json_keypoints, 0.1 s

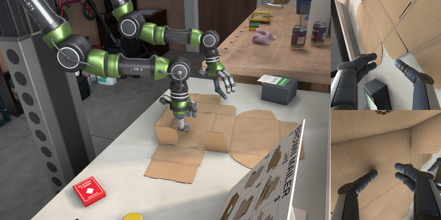R 544 8 32, 2 52 -85, 3 85 52, 38, tips 0 -27 145, 12 28 147, -12 28 147. L 637 221 59, 58 -51 -64, -48 42 -77, 40, tips 0 29 145, 12 -28 146, -12 -28 146. Base. Camera 882 -861 607, -39 78 -49, 91 40 -8
{"right": {"points": [541.4, -53.9, 134.3, 543.2, -16.4, 16.6, 545.2, 33.2, 46.8], "thumb": [0.0, -27.4, 144.6], "index": [11.5, 27.8, 146.6], "middle": [-11.5, 27.8, 146.7]}, "left": {"points": [567.8, 281.7, 135.6, 623.0, 233.2, 36.3, 651.5, 208.0, 82.2], "thumb": [0.0, 28.8, 145.4], "index": [11.5, -27.9, 146.3], "middle": [-11.5, -27.9, 146.3]}, "base": [0.0, 0.0, 0.000]}

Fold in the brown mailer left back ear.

{"right": {"points": [540.9, -56.8, 120.7, 542.1, -31.0, -4.6, 545.0, 44.2, 42.4], "thumb": [0.0, -57.8, 146.6], "index": [11.5, 27.0, 145.8], "middle": [-11.5, 27.1, 147.0]}, "left": {"points": [579.4, 284.0, 123.5, 635.1, 237.1, 23.5, 664.2, 212.1, 69.4], "thumb": [0.0, 28.6, 145.5], "index": [11.5, -28.2, 146.3], "middle": [-11.5, -28.2, 146.4]}, "base": [0.0, -0.1, 0.000]}
